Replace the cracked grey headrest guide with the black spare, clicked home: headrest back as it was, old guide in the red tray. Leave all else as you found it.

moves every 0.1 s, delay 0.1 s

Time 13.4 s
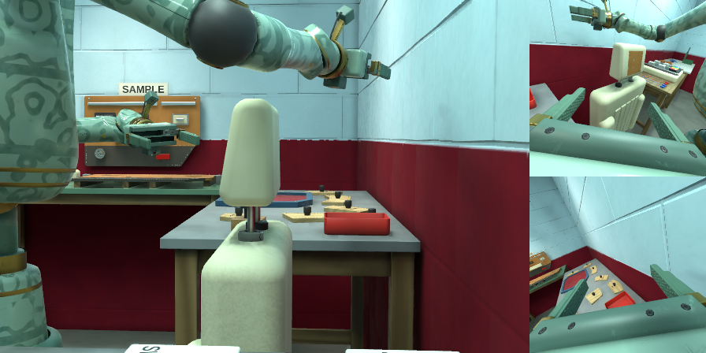C503 R548470590550508587586510450110e486466479 L451504624559515421419506441110e349494652

hold
Le498494508
Le497485519
R499499500 L499500501e496478525
Le498476525
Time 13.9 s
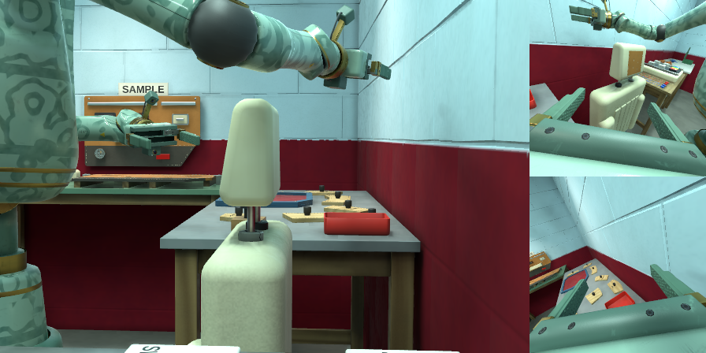C503 R548470590550508587586510450110e486466479 L451504624559515421419506441110e348489659

L499500501e500476524
Le502477522
L500500501e503477520
L499500501501499500500e504477518
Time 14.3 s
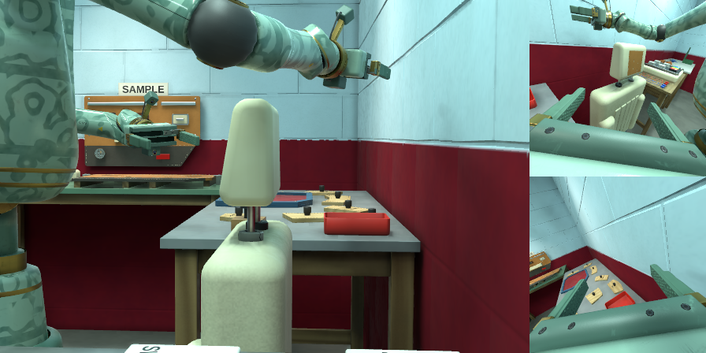C503 R548470590550508586586510450110e486466479 L451504624559515420419506441110e349479668

Le505477516
R496500501498498500500 L500501500500498501465e503484511
R489501503495494499500 L502504498500493502500e497494504
R481501506492491498500 L503507494500489504500
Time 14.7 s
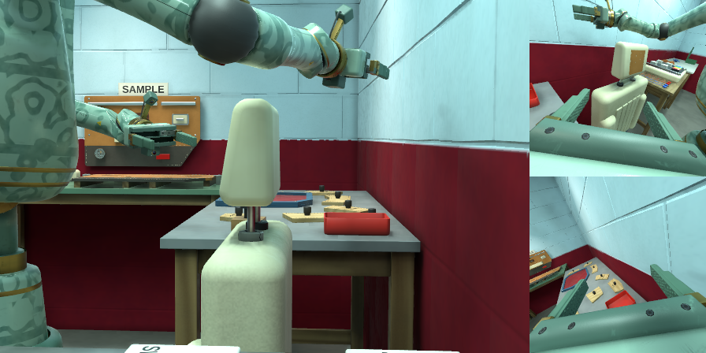C503 R546470591546510588588508453110e488463478 L452505624563516424422505437075e350472673

R474501507490488498500 L504509492500485505500
R472503507488486498500 L505510492500483505500
R472503506487486498500 L505510493500483505500
R472503506487486498500 L504511493501483506500
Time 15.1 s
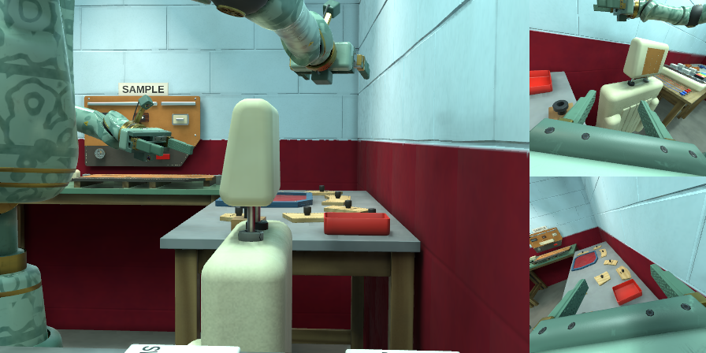C503 R535471594530524592595499469110e494444477 L454509621577521440439499421075e346474671

R472504506487486498500 L504511493501482506500
R472504505487486498500 L504510493500482505500
R473504505487486498500 L504511493500482505500
R473504504487487498500 L503511494501482505500
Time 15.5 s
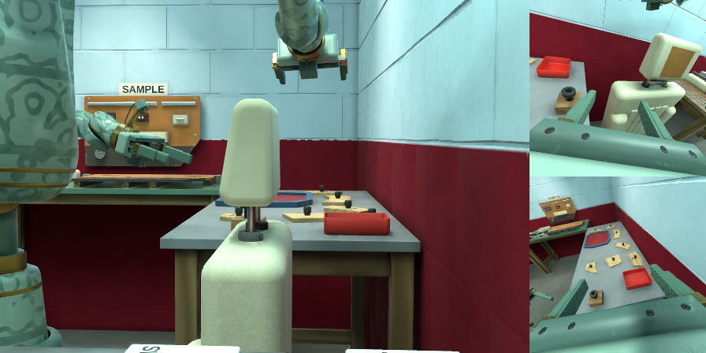C503 R523472597512539591599492490110e496419485 L456514617588528462462494408075e348474672

R473504504486487498500 L503511494501482506500
R473504504486486498500 L503511493501483506500
R473503504487486497500e491468527 L503511493501483506500
R473503504488486497500e494483518 L502511493501483506500
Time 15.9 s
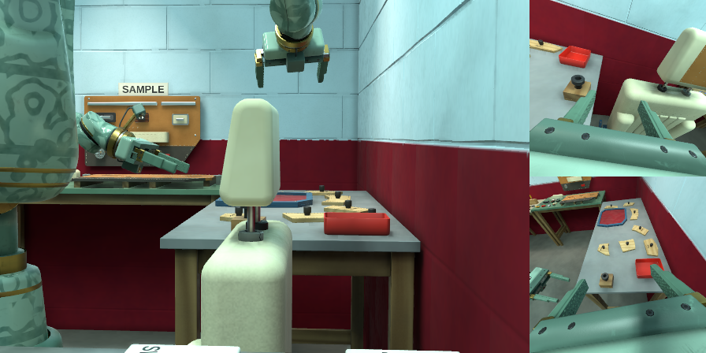C503 R512474599496556583599489512110e493401498 L457519614592537485487493401075e354480668

R473503503488486498500e494486518 L502511492501483505500
R473503503487486498500e493485522 L502510492501482505500
R473503504487487498500e492485523 L502510493500482505500
R473503504487487498500e491486525 L501510493500483505500
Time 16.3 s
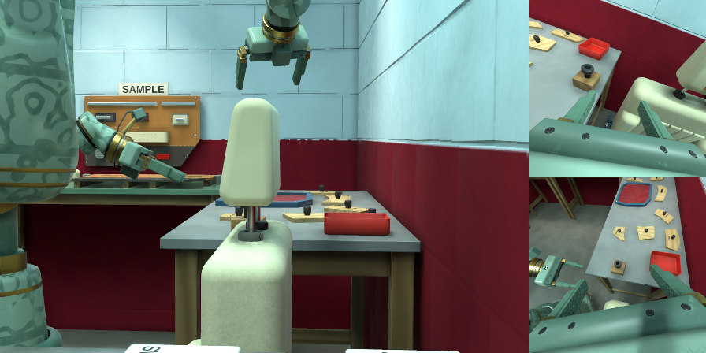C503 R500475601482570569594491533110e490395507 L458523611589544509513493401075e358491656

R474503503487486498500e490488527 L501510493501483506500
R474502503488486498500 L501510492501482506500
R474502502488486498500 L501510492501482505500
R477501502489488498500e490493522 L500509492500482505500
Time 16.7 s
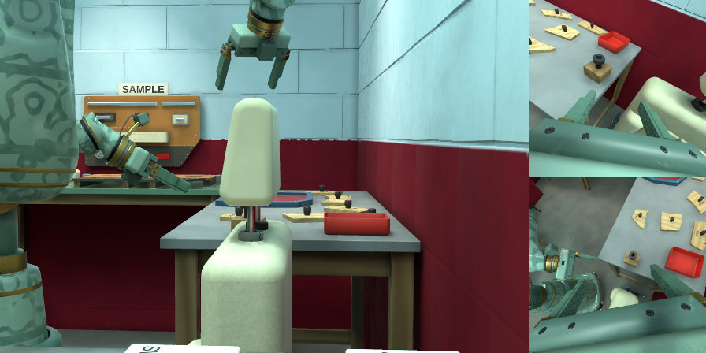C503 R489476602472582550585496553110e485389519 L459528608580551532539496408075e361502639

R482501502492491498500e495499514 L500509492500483505500
R489501501495494499500e498501508 L500508492500485505500
R495500500e500501504 L500506493500488504500
L500504496500492502500
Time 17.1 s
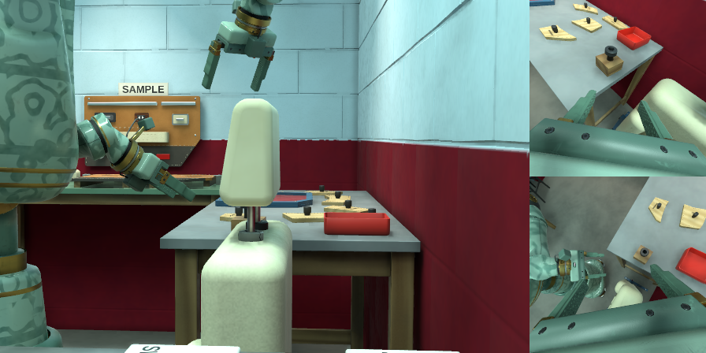C503 R484477603470587540579500561110e484389523 L459532606567557548559499419075e365508622

R499499500500500500500
L499500499
hold
hold
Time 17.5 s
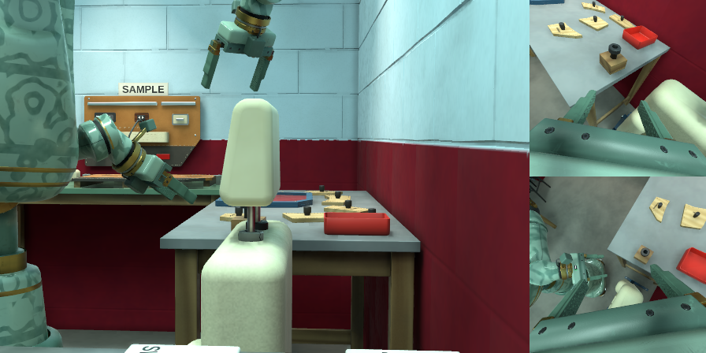C503 R484476603470587540579500561110e484389523 L458533605565557550561500421075e365508620

R500500499
hold
R500500499
hold
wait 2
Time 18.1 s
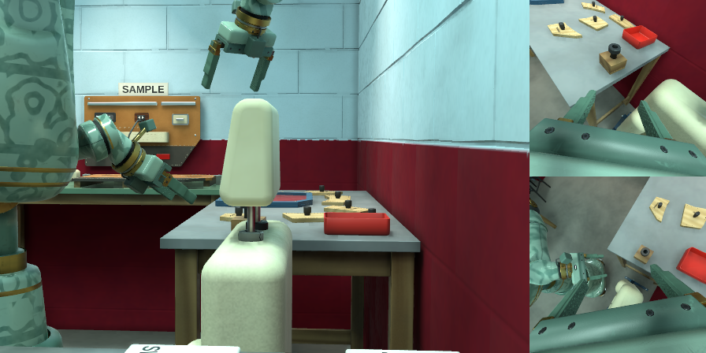C503 R484477603469587540579500561110e484389523 L458533605565557550561500421075e365508620

B500500497
B501502489
B502504477
B502506464
B503507453
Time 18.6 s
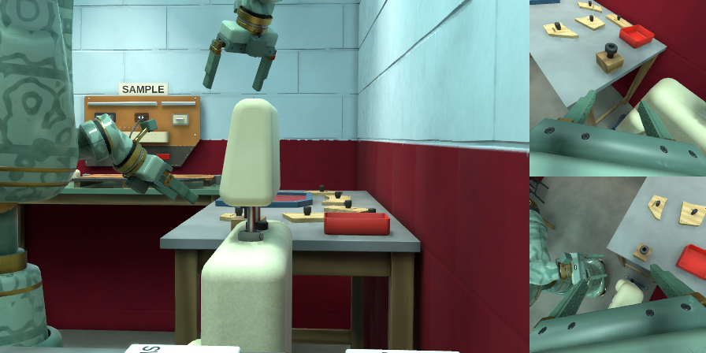C503 R486477599471587541582500557110e482389518 L461533603567557547557500418075e369508623

B504508443
B504510435
B504511429
B505511425
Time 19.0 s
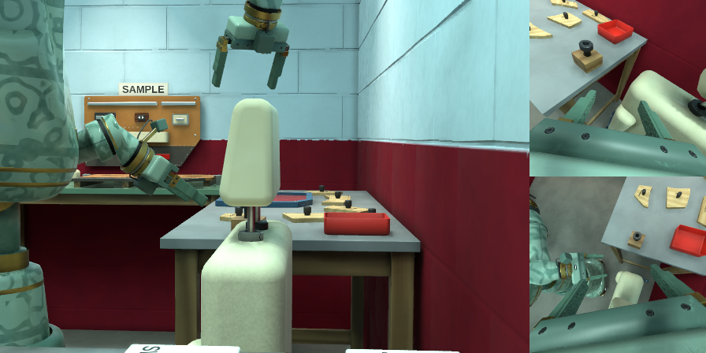C503 R493477583479587546591500542110e474389504 L469533592575557534542500409075e383508628

B506512422
B505512422
B505511425
B505511428
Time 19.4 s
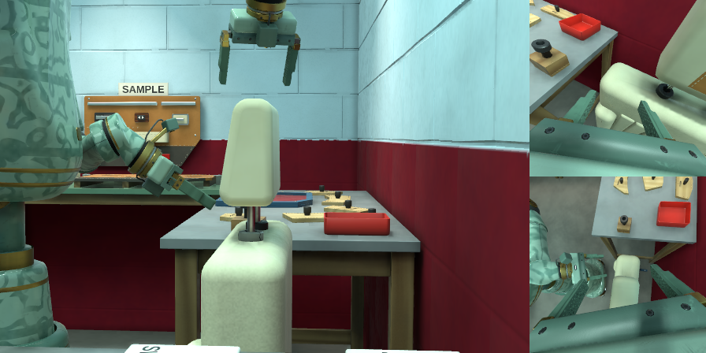C503 R497477562490587549598500520110e460389489 L475533576580557516520500402075e400508630

B504510435
B504509443
B503507452
B502506464
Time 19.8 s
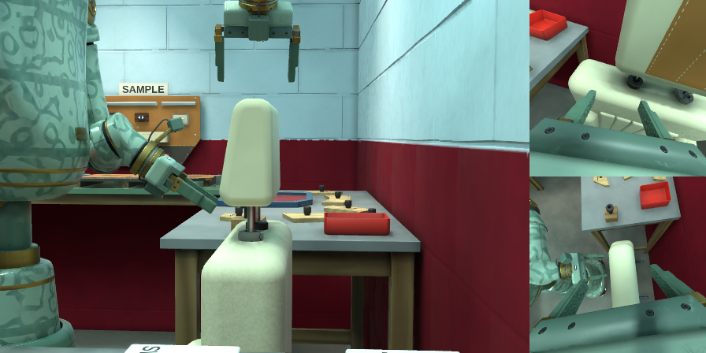C503 R497476545499587550600500501110e448389480 L478533562582557501501500400075e414508630

B501504476
B501502488
hold
hold
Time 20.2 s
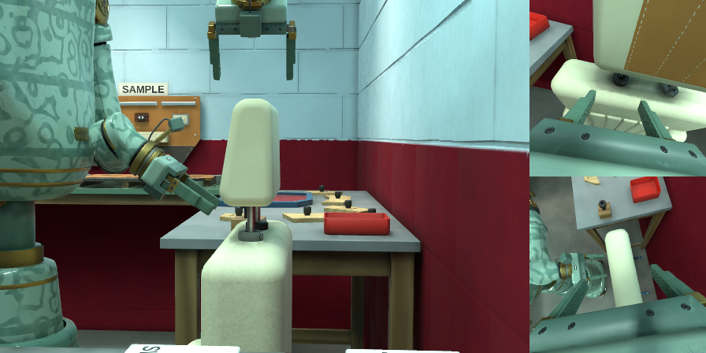C503 R496476539503587550600500495110e444389478 L478533557582557496495500400075e417508629

hold
hold
R501510501
R502521501500501500500e509517495
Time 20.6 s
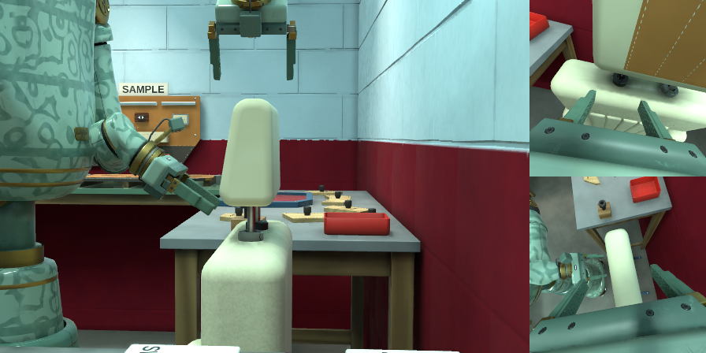C503 R497478539502587550600500495110e445390478 L478532557582557496495500400075e417508629

R503528502e511525491
R503530501500501500500e511527492
R501529501e510526494
R500525501e508522495
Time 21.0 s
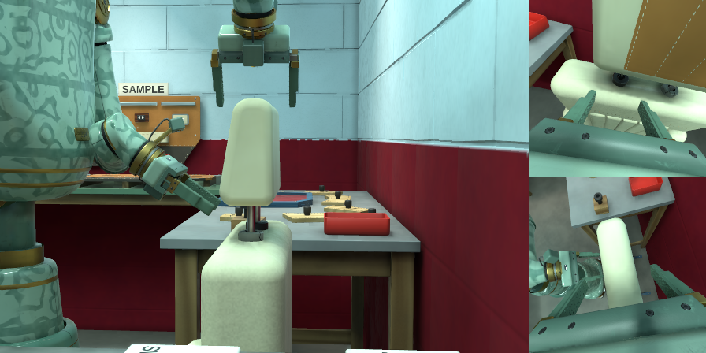C503 R498491540503587550600500494110e450401475 L479533557582557496495500400075e417508629

R500521501e506521494
R500517500e504518494
R500510500
hold
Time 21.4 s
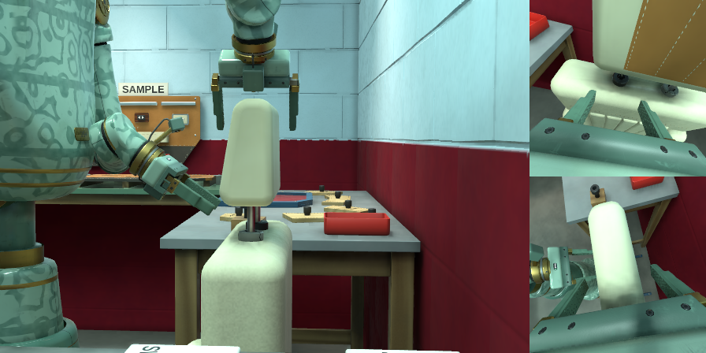C503 R498498540503587550600500494110e452409473 L479533557582557496495500400075e417508629

hold
R499499500500500500460
R500499500500500500460
R500499500500500500460
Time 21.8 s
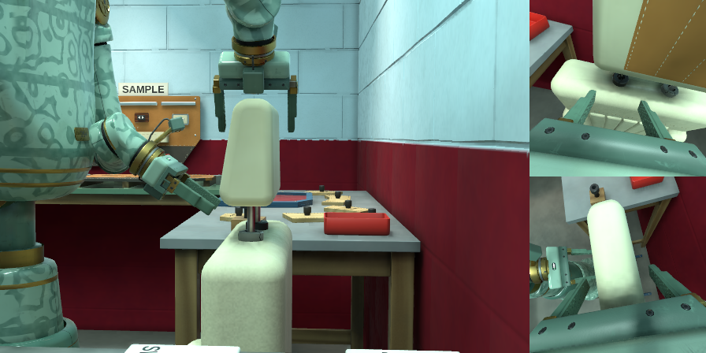C503 R498498540503587550600500494074e452409473 L479533557582557496495500400075e417508629

R500499500500500500460
R499500500500500500460
R499500500500500500460
R499500500500500500460
hold
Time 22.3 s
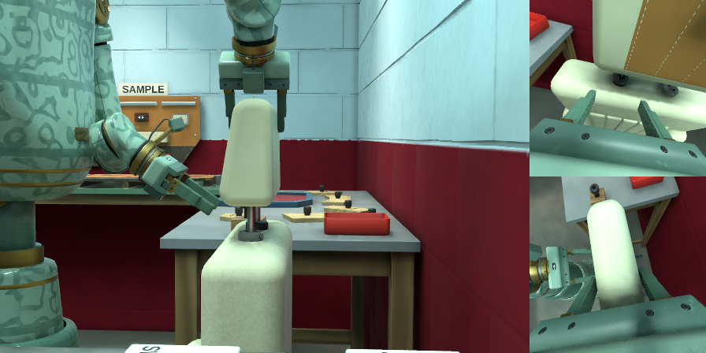C503 R498498540503587550600500494067e452409473 L479533557582557496495500400075e417508629

R500499500500501500490
R500499500500501500490
R500499500500500500490
hold
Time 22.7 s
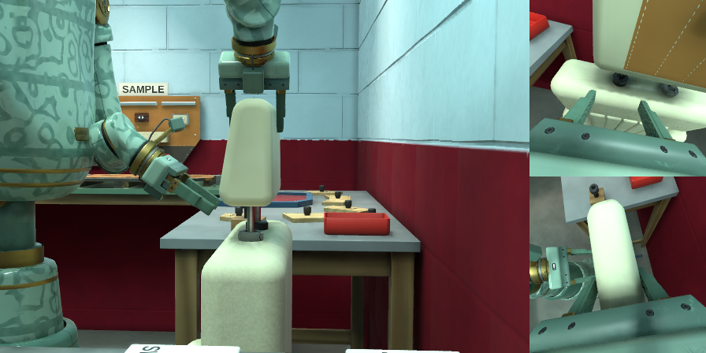C503 R498498540503587550600500493067e452408473 L479533557582557496495500400075e417508629

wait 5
R500498501
hold
hold
R499487500
R499473500e493490492
R499460500e490489487
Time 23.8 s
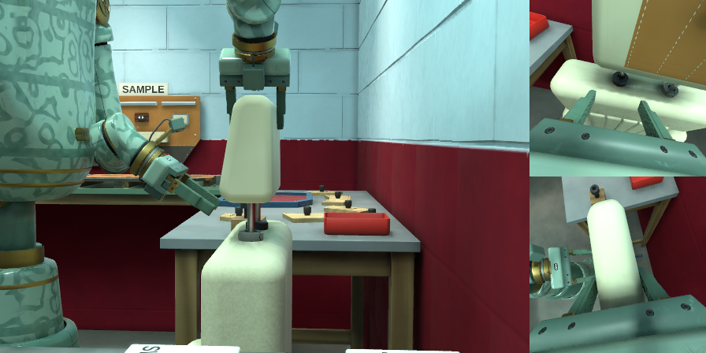C503 R498494540503587549600501494067e451406472 L479533557582557496495500400075e417508629

R499452499e487485486
R499449499e486478492
R500451500
R500459501
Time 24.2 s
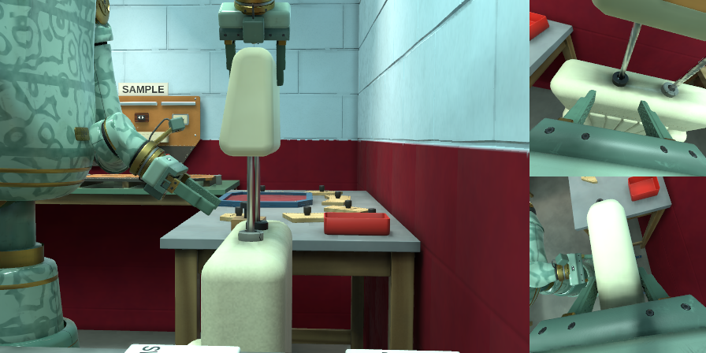C503 R498474539503587549600501494067e445398469 L479533557582557496495500400075e417508629

R499469500
R499473495
R499475488
R499482473
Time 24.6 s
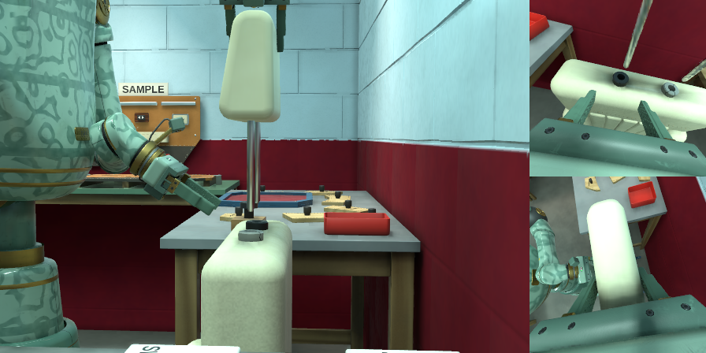C503 R498463537503587549600501494067e442393467 L479533557582557496495500400075e417508629

R498491462
R498496471 Le511498503
Le522495505
L501499502e527492505
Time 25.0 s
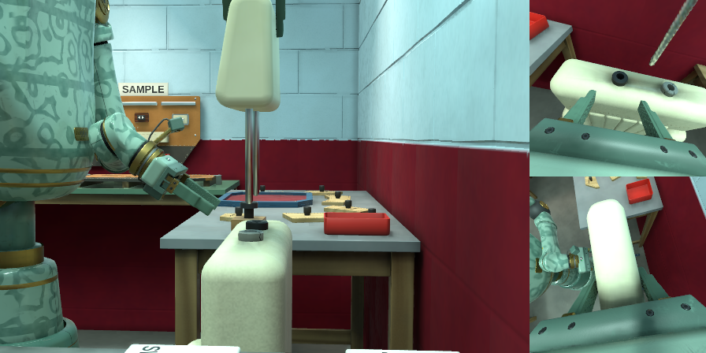C503 R497461526503587550600500493067e437394460 L478533557582557496495500400075e422507630

R499498493e497505492 L501499498e522493499
R498497472 L502497485e513497486
R497497454e484513473 L503495471e507500471
R497496449501500499500e481516471 L504492460e505498460
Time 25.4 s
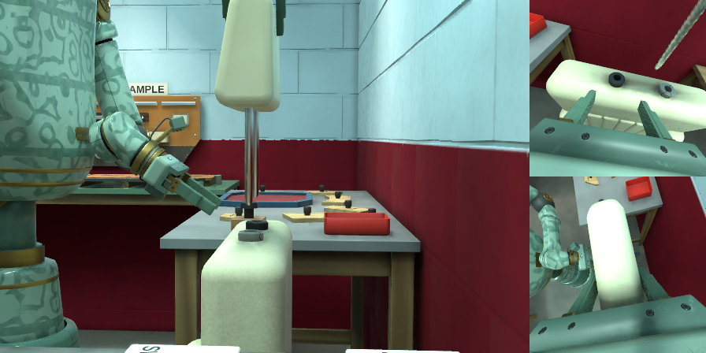C503 R497461516503587549600501494067e434397454 L479532551582557496495499400075e428505625

R498497450 L506491455
R498497452e483514478 L506491455500500500500
R498497453e484514481 L510492458
R498496452 L519494462e518483463
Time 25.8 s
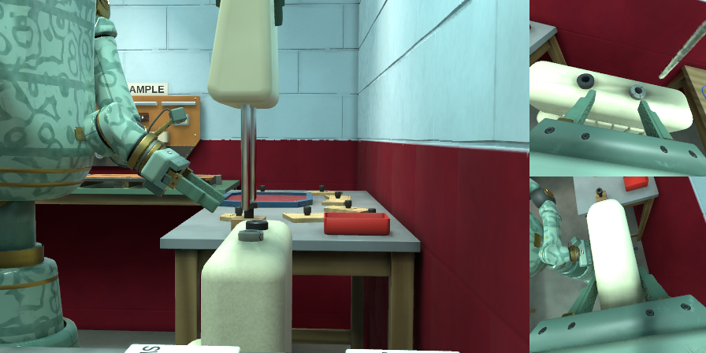C503 R496461495503587550600500494067e426404444 L483529532582557496496500400075e430502605

R498497458e488511487 L525496473e522481473
R499497467e491510490 L525499486
R498497480e495507494 L518501496
R498496492e497503497 L509500501
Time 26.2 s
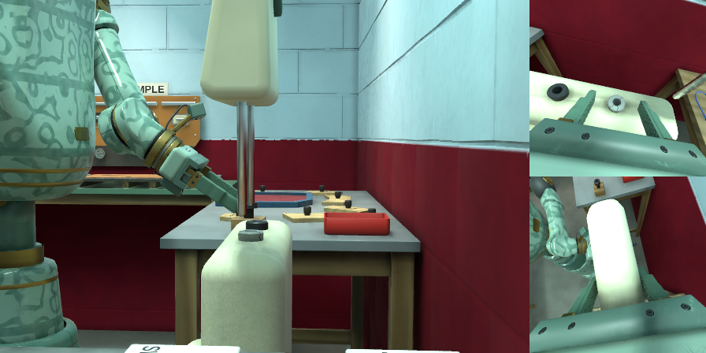C503 R495461480503587550600500494067e422407440 L492528523582558496495500400075e438496597

hold
R499497501
hold
hold
hold
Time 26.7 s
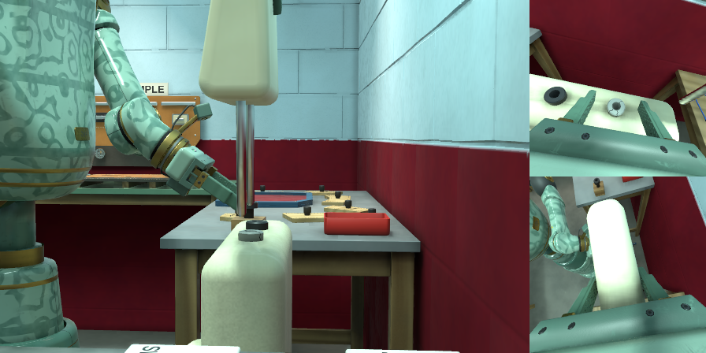C503 R495460480503587550600500494067e422408440 L493528524582558496495500400075e438496598

R499497502
hold
L499499501
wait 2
L503508500
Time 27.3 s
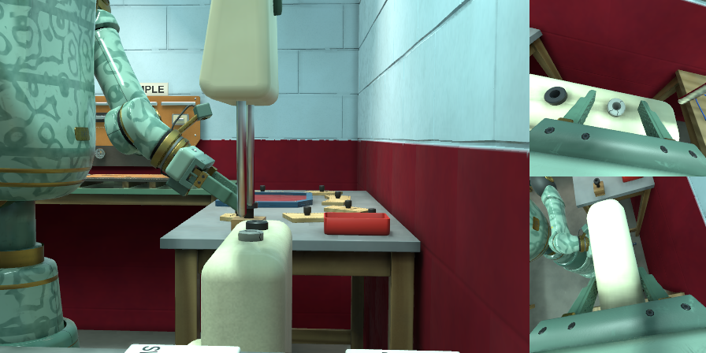C503 R495461480503587550600500494067e422408440 L493528524582558496495500400075e438496598

L507516499500500499500
L508519498
L507518498
L505515499500500500500
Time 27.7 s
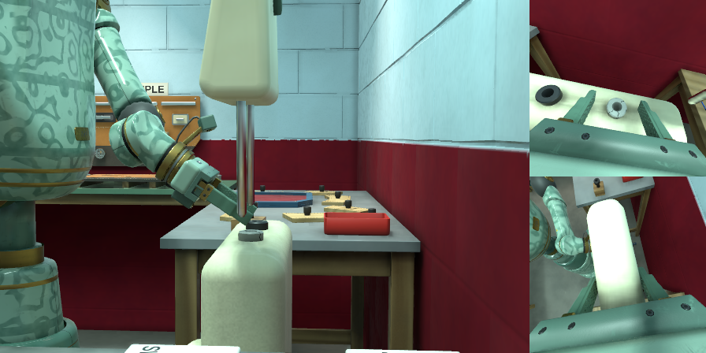C503 R495461480503587550600500494067e422408440 L496535523582557496495500400075e439494596

L503510500
L501505501
hold
hold
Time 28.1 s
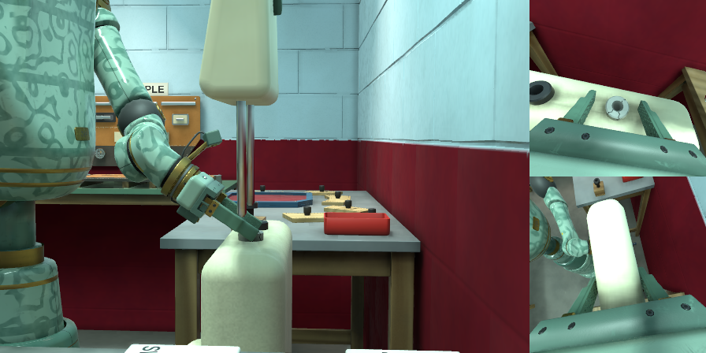C503 R495461480503587550600500494067e422408440 L497539523582557496495500400075e439494595

L499499500500500500460
L499499500500500500460
L499499500500500500460
L499499501500500500460
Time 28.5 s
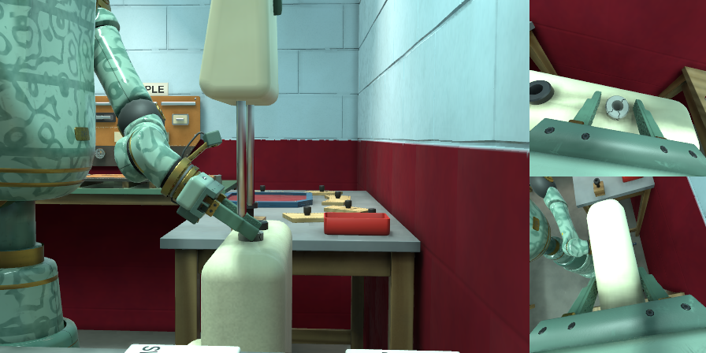C503 R495461480503587550600500494067e422408440 L497539522582557496495500400039e439494594

L500499502500500500490
L500499502500500500490
L500499502500500500490
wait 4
L499488501
L499476501
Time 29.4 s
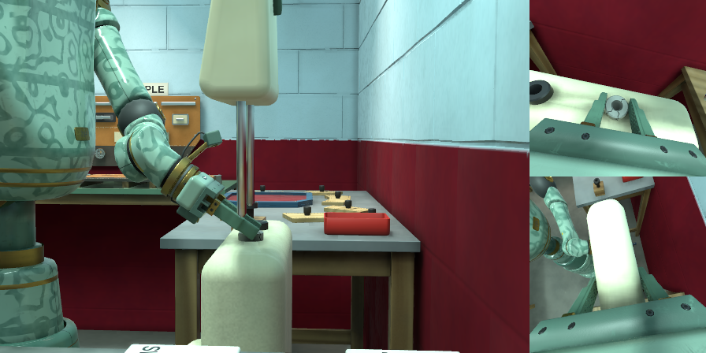C503 R495461480503587550600500494067e422408440 L497539522582558496495500400038e440494595

L498458500
L499453503
L505459515501497499500
L511471531501495500500
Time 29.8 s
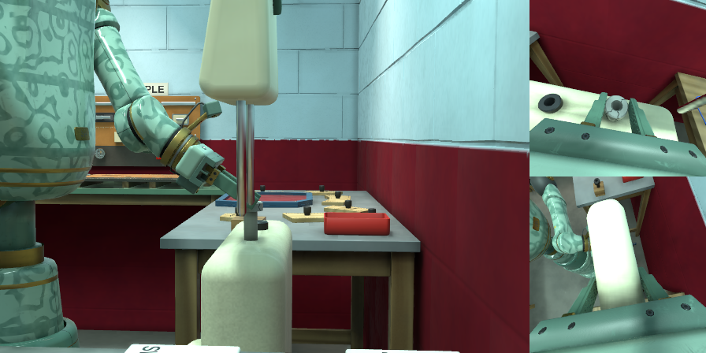C503 R495460480503587550600500494067e422408440 L497522524582557496495500400038e440494598

L516486545500494500500
L519497551500493499500e507506535
L520502554500492499500
L521503554500492500500
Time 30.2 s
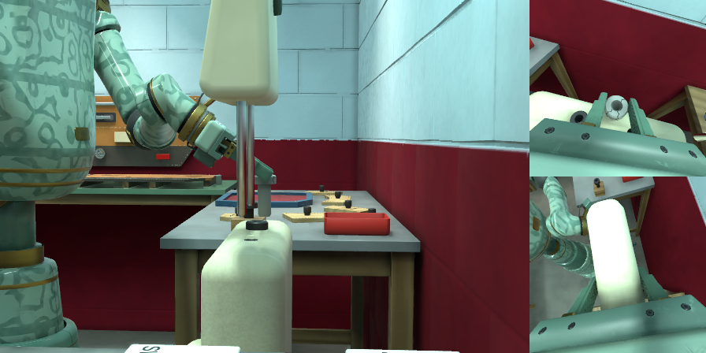C503 R495460480503587550600500494067e422408440 L505518543582557504504500400038e443497612

L520503553500493500500
L520503553500493500500
L520503553500492500500
L520503554500492500500
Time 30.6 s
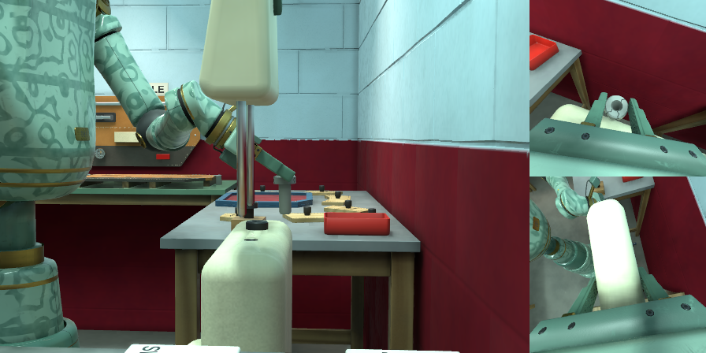C503 R495461480503587550600500494067e422408440 L514519565581557512515500401038e444497627

L519502552500493500500
L520502554500492500500
L520502554500492500500
L520503554500492500500e504489531
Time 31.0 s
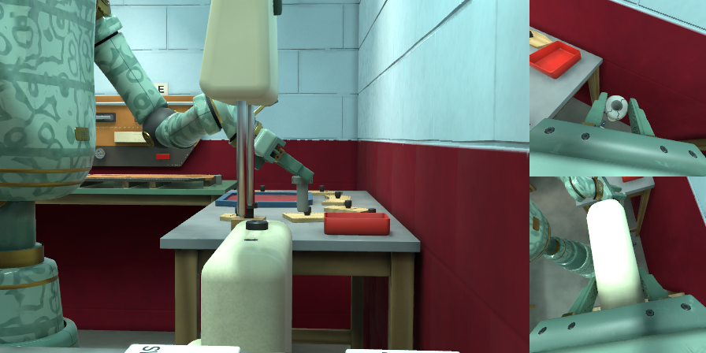C503 R495461480503587550600500494067e422408440 L523521588579557521526500403038e445495640

L520502553500493500500
L519502553500493500500
L519503553500493500500
L519502553500492500500
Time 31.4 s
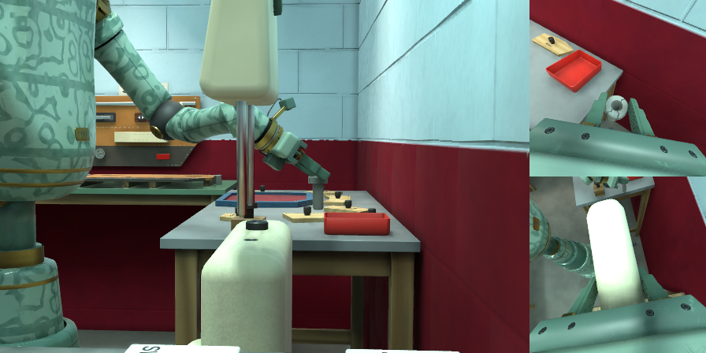C503 R495461480503587550600500494067e422408440 L533522610577557529536500407038e446490652

L519502554500492500500
L519502553500493500500
L518502553500493500500
L517502551500493500500
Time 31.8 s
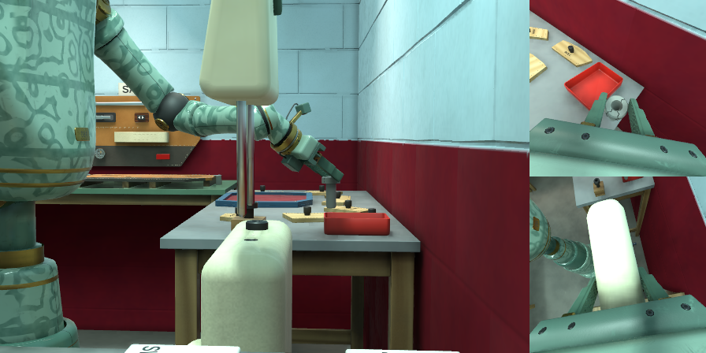C503 R495461480503587550600500494067e422408440 L542524633573557538546500411038e447484660

L515501542500494499500
L511500531500496499500
L505500517500498500500
hold
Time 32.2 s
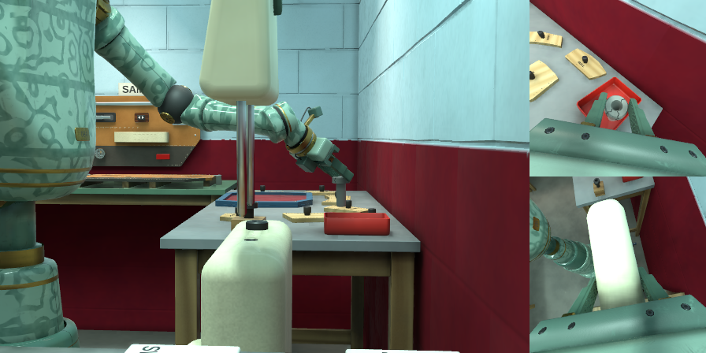C503 R495461480503587550600500494067e422408440 L548525649570557543552500415038e449481662

hold
hold
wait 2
L499499499
hold
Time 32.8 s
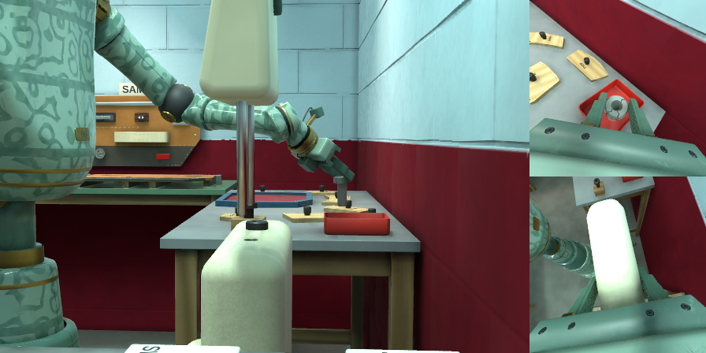C503 R495461480503587550600500494067e422408440 L548525649570557543553500415038e449481662

hold
hold
L508501506
L517505511501500501500
R499497500 L520511513501500502500
